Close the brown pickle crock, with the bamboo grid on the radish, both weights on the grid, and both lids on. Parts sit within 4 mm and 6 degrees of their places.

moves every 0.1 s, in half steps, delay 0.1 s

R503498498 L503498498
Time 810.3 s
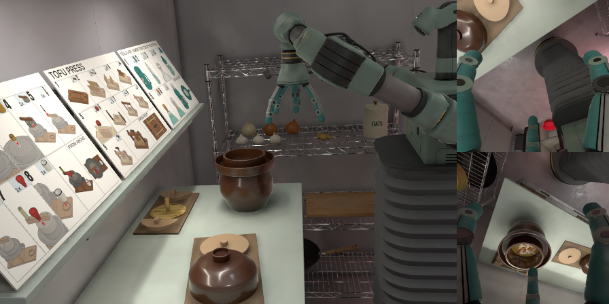C517 R554588652500600500482500402142t500418647i571541647m429541647e606548695 L540576568500600500518500598142t500582647i571459647m429459647e556532501

R503502498 L503502498
R502514499e496518498 L503514498e498518504
R502530499e495534496 L502532499e498536504
R502548499e495552496 L502550499e497554502
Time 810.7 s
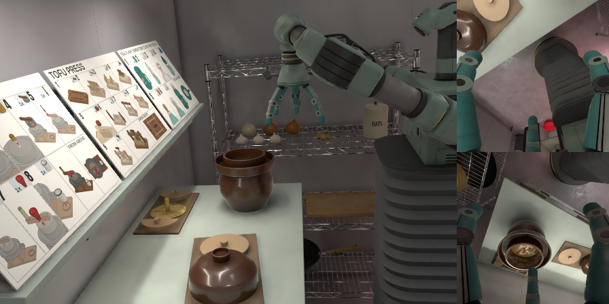C517 R554590652500600500482500402142t500418647i571541647m429541647e606549695 L540577568500600500518500598142t500582647i571459647m429459647e556533501

R502560496e494560499 L500560497e496562501
R502558496e494558499 L503558498e496560501
R503552498e496554498 L503552498e498554501
R503546498e496552498 L503548498e500552503
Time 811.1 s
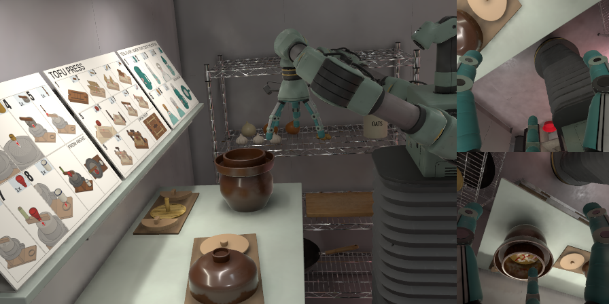C517 R554601652500600500482500402142t500418647i571541647m429541647e606558695 L540588568500600500518500598142t500582647i571459647m429459647e556543501

R503546498e496552498 L503548498e500552503
R503546498e495550496 L503546498e500552503
R502542499e496546495 L503542498e501548504
R500530497e496536495 L500530497e504540505
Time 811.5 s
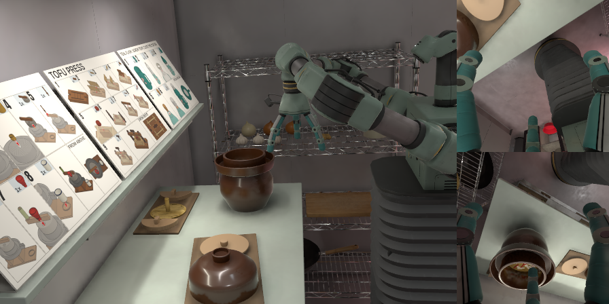C517 R554610652500600500482500402142t500418647i571541647m429541647e606568695 L540597568500600500518500598142t500582647i571459647m429459647e556552501

Re496522495
hold
L503496498
R503498498
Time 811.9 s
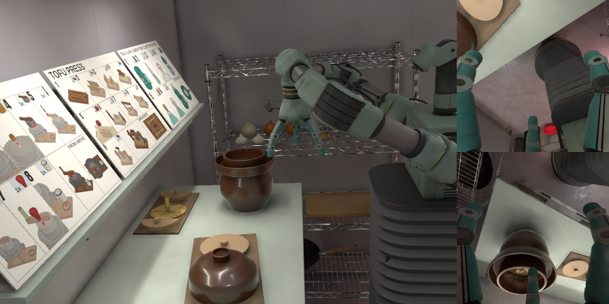C517 R554612652500600500481500402142t500418647i571541647m429541647e606572695 L540600568500600500518500598142t500582647i571459647m429459647e557556501

L503500498
hold
B500499501
B501496507
B502490518
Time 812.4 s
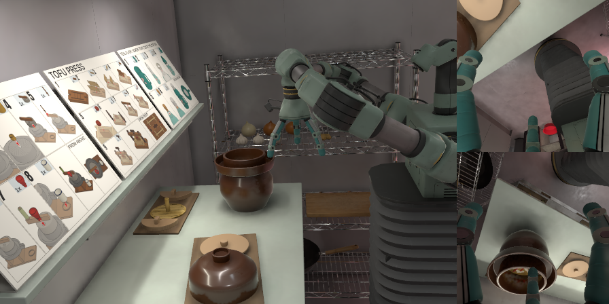C517 R554613652500600500482500402142t500418647i571541647m429541647e606572695 L540600568500600500518500598142t500582647i571459647m429459647e557556501

B504483531
B506477542
B508471552
B509467560
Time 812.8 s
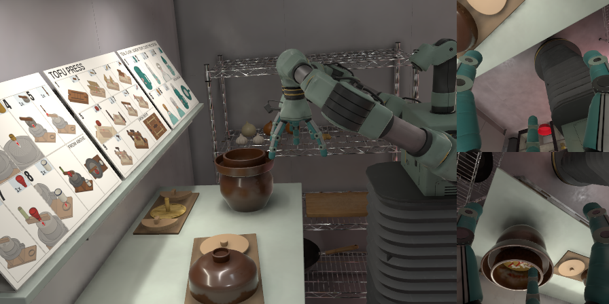C517 R547612650500600500490500401142t500418647i571541647m429541647e596572697 L540600564500600500510500599142t500582647i571459647m429459647e562556500

B510463568
B511460574
B512457579
B513456581
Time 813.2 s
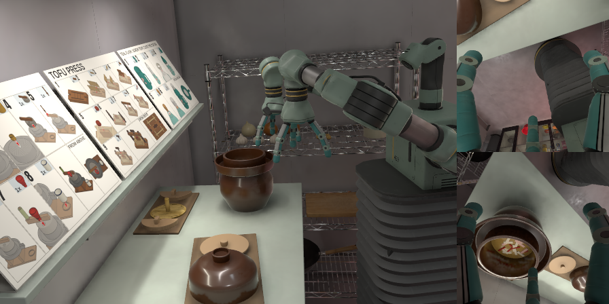C517 R531613644500600500509500400142t500418647i571541647m429541647e570572699 L541600559500600500491500600142t500582647i571459647m429459647e575556499

B513456581
B512456579
B512458577
B511461572
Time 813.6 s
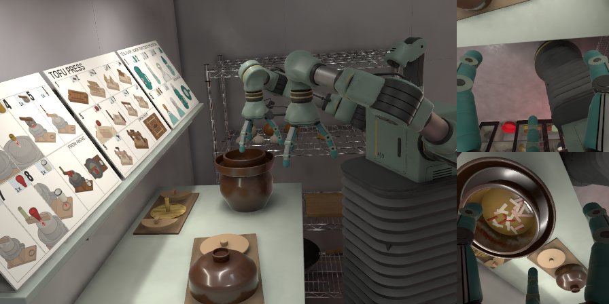C517 R514613632500600500532500405142t500418647i571541647m429541647e539572695 L543600552500600500468500595142t500582647i571459647m429459647e590556502

B510464565
B508468557
B507474548
B505480538
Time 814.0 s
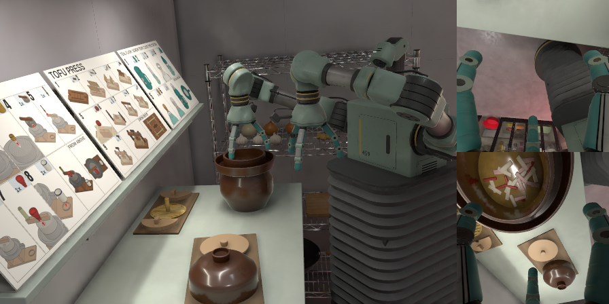C517 R502613620500600500550500413142t500418647i571541647m429541647e514572686 L546600547500600500450500587142t500582647i571459647m429459647e603556506

B503486526
B502492514
hold
hold
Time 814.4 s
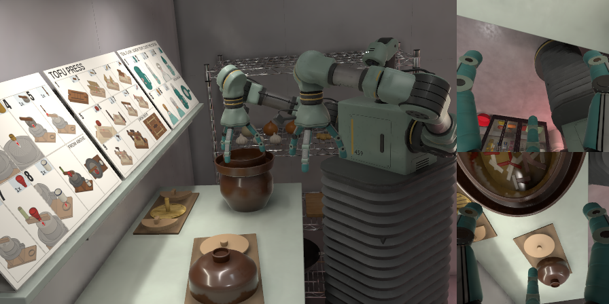C517 R498613614500600500557500418142t500418647i571541647m429541647e505572681 L548600545500600500443500582142t500582647i571459647m429459647e608556509

hold
R494504492505504506500t500508500i493496500m507496500 L503498500
R481512484510508513500t500512500i490494500m510494500
R469522476514512519500t500511500i490494500m510495500
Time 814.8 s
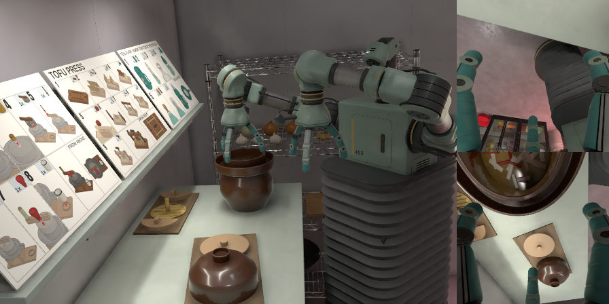C517 R498613613500600500556501417142t500420647i569540647m431540647e504572681 L549600544500600500443500582142t500582647i571459647m429459647e607556509

R463526470520514523500t500508499i491495499m509495499
R458528471521512524500t500506500i491495500m509495500
R454528475524510525500t500505500i491495500m509494500
R448528481524506525500t500506500i490494500m510494500
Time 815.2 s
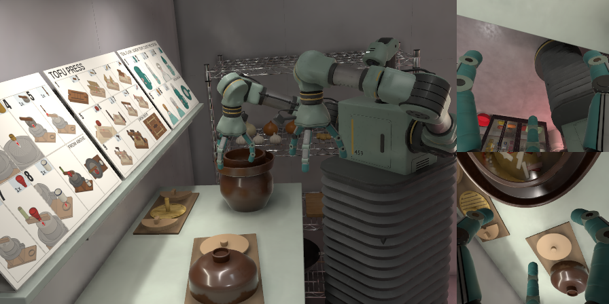C517 R491618609488599512549516414114t500434647i556532647m444532647e504570671 L548600544500600500443500582142t500582647i571459647m429459647e607556509

R443528488525504526500t500507500i490494500m510494500
R438528494526498528500t500508500i490494500m510494500
R433528500529494528500t500508500i490494500m510494500
R432526509530488527500t500508500i490494500m510494500
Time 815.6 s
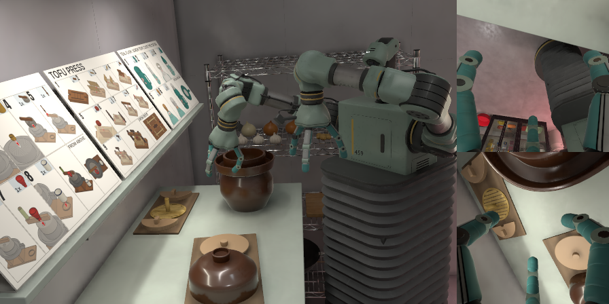C517 R480623607473593527542536417090t500442647i544525647m456525647e504568661 L548600544500600500443500582142t500582647i571459647m429459647e607556509

R430524517529484526500t500508500i490494500m511494500
R433522528528480524500t500508500i489494500m511494500
R434522535527474522500t500511500i489494500m511494500
R438522541526468518500t500512500i495497500m505497500
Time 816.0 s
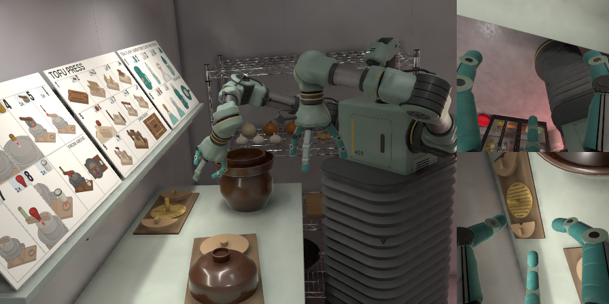C517 R466628609457581540542557429065t500452647i532518647m468518647e505569655 L548600544500600500443500582142t500582647i571459647m429459647e607556509

R440524547524466515500t500512500i495497500m505497500
R446524548520464510500t500512500
R452524549518462507500t500503499i494497498m506497498
R458522547514462502500t500510496i484491493m515491493
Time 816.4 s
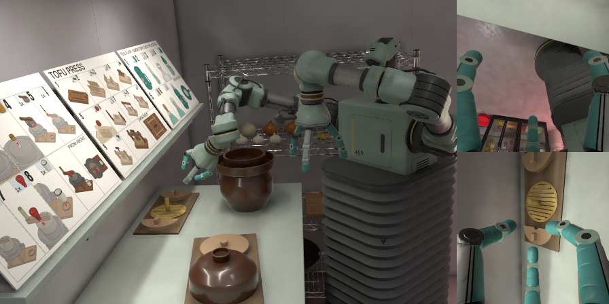C517 R455632617441570541548571448044t500467647i525514647m476514647e503571660 L548600544500600500443500582142t500582647i571459647m429459647e607556509

R462522546513464500500t500502499i498499499m502499499
R465522544510464497500t500509498i493496497m507496497
R471526542508466494500t500498502i508505503m492505503
R474526539504466489500t500500501i502501501m499501501
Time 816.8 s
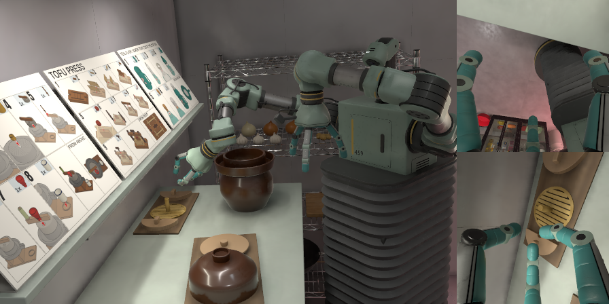C517 R446637626432566530559575469025t500475644i516509643m484509643e502576675 L548600545500600500443500582142t500582647i571459647m429459647e607556509

R475528536500468487500t500498502i507504503m493504503
R475530534499470486500
R476534531498472484500
R476538528496474485500
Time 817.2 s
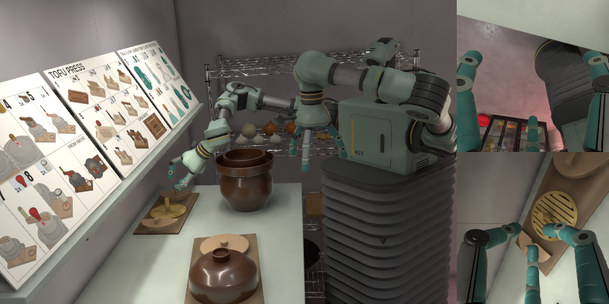C517 R441642631432571519568570481035t500473646i522513646m478513646e503580684 L548600545500600500443500582142t500582647i571459647m429459647e607556509

R474540522496478485500
R475538516497484490500
R477530510
R486518505499496496500
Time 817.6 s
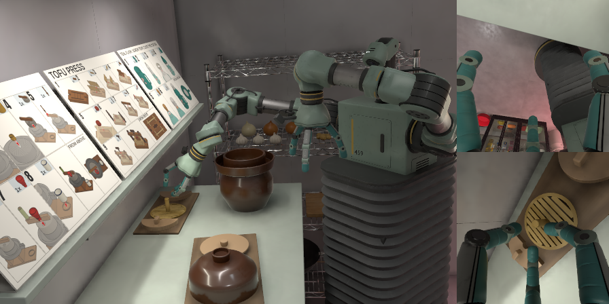C517 R436650635437577509577563490037t500473647i523513647m477513647e503586692 L548600545500600500443500582142t500582647i571459647m429459647e607556509

R494506502
hold
hold
hold
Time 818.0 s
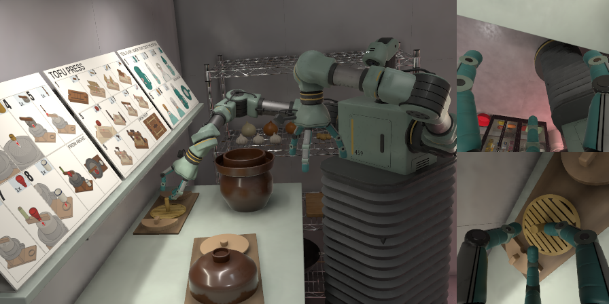C517 R434653636439579507578562491037t500473647i523513647m477513647e503588692 L548600545500600500443500582142t500582647i571459647m429459647e607556509

hold
hold
R505492496
hold
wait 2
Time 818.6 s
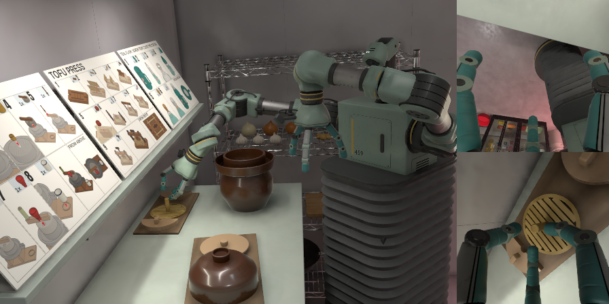C517 R434653636439579507578562491037t500473647i523513647m477513647e503588692 L548600545500600500443500582142t500582647i571459647m429459647e607556509

R496504501
R490514503500500503500
R482522503
R482522503
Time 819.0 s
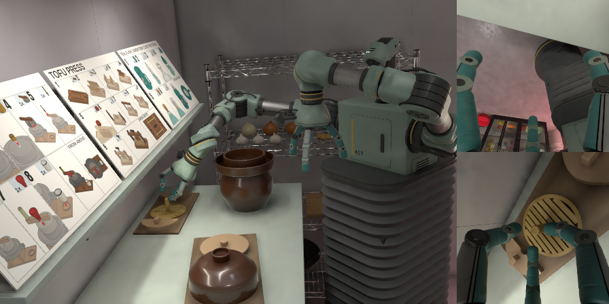C517 R433654636438578507578562491037t500473647i523513647m477513647e503589691 L548600545500600500443500582142t500582647i571459647m429459647e607556509

R484518502
R491510502
R496504501
hold
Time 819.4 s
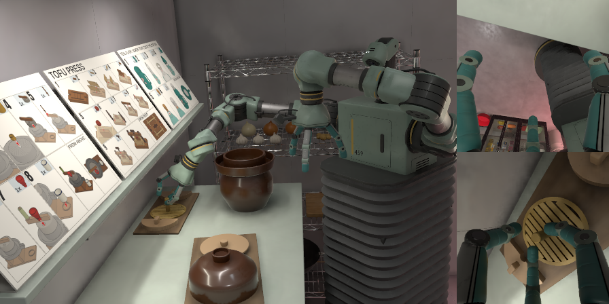C517 R430658636438578507577563491037t500473647i523513647m477513647e502591690 L548600545500600500443500582142t500582647i571459647m429459647e607556509

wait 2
Ri494497501m505497501
Ri495497501
Ri494497501m506497501
Ri494496499m507496499
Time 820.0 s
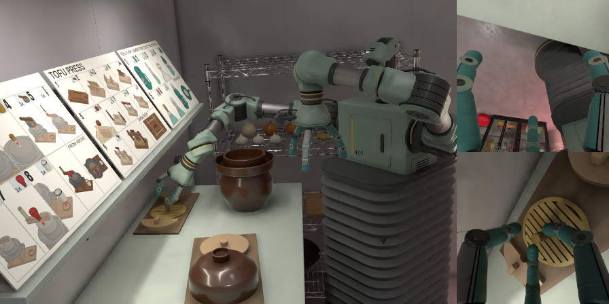C517 R429658636438578507577563491033t500473647i520512648m480512647e502592690 L548600545500600500443500582142t500582647i571459647m429459647e607556509

hold
hold
Ri497499499
Ri496498499m503498499
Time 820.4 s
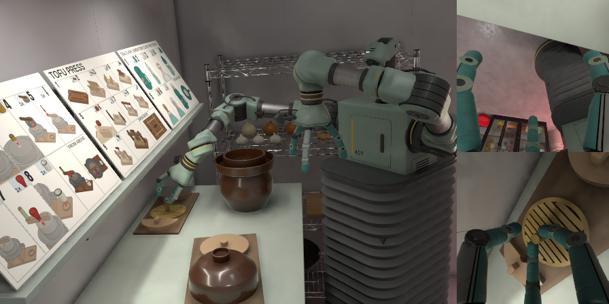C517 R429658636438578507577563491024t500473647i515508647m485508647e502592690 L548600545500600500443500582142t500582647i571459647m429459647e607556509

Ri494498499m504498499
Ri493497498m505497498
Rm506498498
Ri493498496m507498497
Ri494500497m509499497
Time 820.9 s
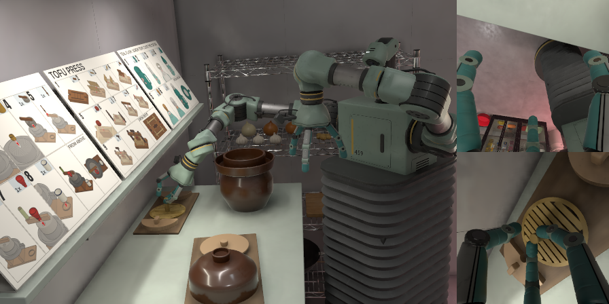C517 R429658636438578507577563491022t500473647i513507647m485507647e502592690 L548600545500600500443500582142t500582647i571459647m429459647e607556509

R504494499
R506486498
R509478496500498500500
R518472491500496503500
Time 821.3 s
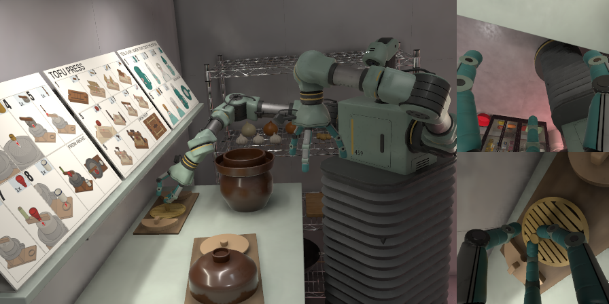C517 R430657636438578507577563491022t500473647i514507647m487507647e502591690 L548600545500600500443500582142t500582647i571459647m429459647e607556509

R526472485498492504500
R539468476497488502500
R548462467493486498500e505476504
R554454455493486490500e504472495
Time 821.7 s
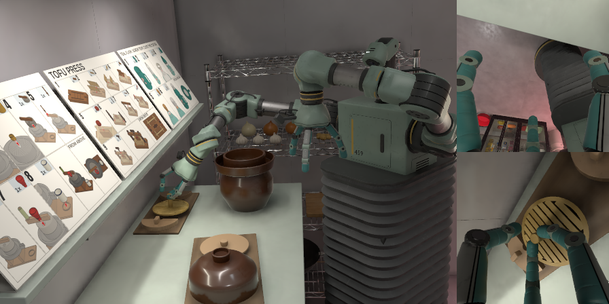C517 R436652632437577502577563495022t500473647i514507647m487507647e503588693 L548600545500600500443500582142t500582647i571459647m429459647e607556509

R558446447492488486500
R560440437491492482500
R561436432493498480500
R562430429496506481500
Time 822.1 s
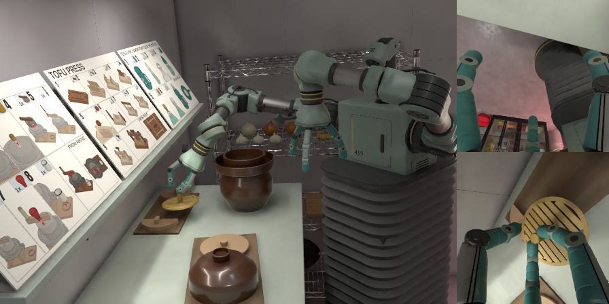C517 R444644623443582495582557496022t500473647i514507647m487507647e504584692 L548600545500600500443500582142t500582647i571459647m429459647e607556509

R563424428498516484500
R565418434500524490500
R567412440502532496500
R568402457505536504500
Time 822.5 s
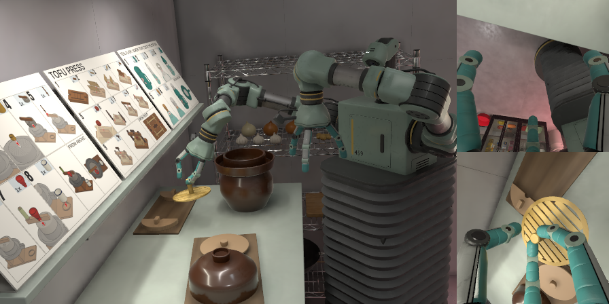C517 R456631611450587499586549487022t500473647i514507647m487507647e504575681 L548600544500600500443500582142t500582647i571459647m429459647e607556509

R570396473508538511500e531410424
R570396497510536517500
R573402520512534519500
R576418545512528516500
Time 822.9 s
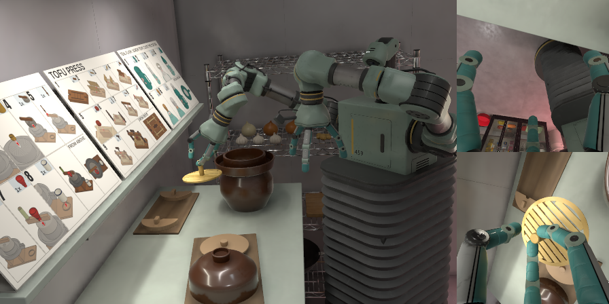C517 R467613607446583514578556470022t500473647i514507647m487507647e509559669 L548600544500600500443500582142t500582647i571459647m429459647e607556509

R581438564511522512500
R586462585509520506500
R593480598506518501500
R595496604503522498500
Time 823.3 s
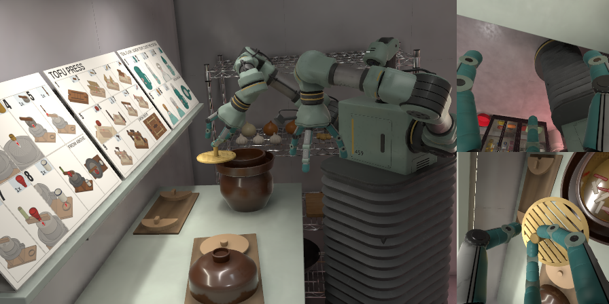C517 R482603620443578527569563464022t500473647i514507647m487507647e517548672 L549600544500600500443500582142t500582647i571459647m429459647e607556509

R593504600503524498500
R583512588503526498500
R570516573502524496500
R551520552500518497500
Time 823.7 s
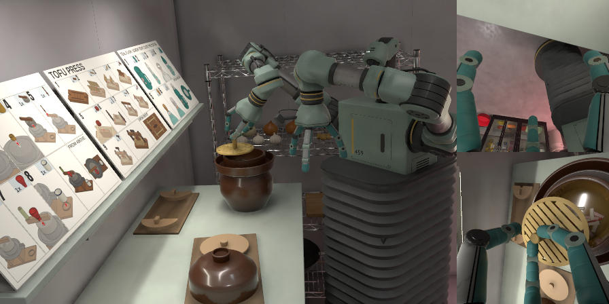C517 R497604637448577536563563455022t500473647i514507647m487507647e521545684 L548600545500600500443500582142t500582647i571459647m429459647e607556509

R535520534500514497500
R520514517
hold
hold
